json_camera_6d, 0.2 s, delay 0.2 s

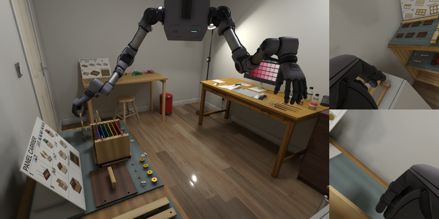R -547 38 1177, -10 93 35, -85 10 -51, 12, tips 14 34 124, 22 61 125, 5 60 125, -11 40 66, -27 37 59. L 498 -57 763, -2 92 39, 10 -39 92, 96, tips 15 12 123, 26 -105 124, 5 -106 125, -16 -106 122, -40 -102 103. Base. Camera 669, 2 -92 -39
{"right": {"position": [-0.547, 0.038, 1.177], "rotation": [0.512, 0.347, -0.786, -0.853, 0.098, -0.512], "gripper": 0.012, "thumb": [0.014, 0.034, 0.124], "index": [0.022, 0.061, 0.125], "middle": [0.005, 0.060, 0.125], "ring": [-0.011, 0.040, 0.066], "little": [-0.027, 0.037, 0.059]}, "left": {"position": [0.498, -0.057, 0.763], "rotation": [-0.995, -0.061, 0.084, 0.101, -0.387, 0.917], "gripper": 0.096, "thumb": [0.015, 0.012, 0.123], "index": [0.026, -0.105, 0.124], "middle": [0.005, -0.106, 0.125], "ring": [-0.016, -0.106, 0.122], "little": [-0.040, -0.102, 0.103]}, "base": [0.000, 0.000, 0.000]}

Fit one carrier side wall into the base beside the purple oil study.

{"right": {"position": [-0.547, 0.055, 1.184], "rotation": [0.511, 0.347, -0.786, -0.854, 0.098, -0.512], "gripper": 0.003, "thumb": [0.015, 0.038, 0.124], "index": [0.022, 0.056, 0.125], "middle": [0.005, 0.054, 0.125], "ring": [-0.011, 0.040, 0.066], "little": [-0.027, 0.038, 0.059]}, "left": {"position": [0.498, -0.057, 0.763], "rotation": [-0.995, -0.061, 0.084, 0.101, -0.386, 0.917], "gripper": 0.096, "thumb": [0.015, 0.012, 0.123], "index": [0.026, -0.105, 0.124], "middle": [0.005, -0.106, 0.125], "ring": [-0.016, -0.106, 0.122], "little": [-0.040, -0.102, 0.103]}, "base": [0.000, 0.000, 0.000]}
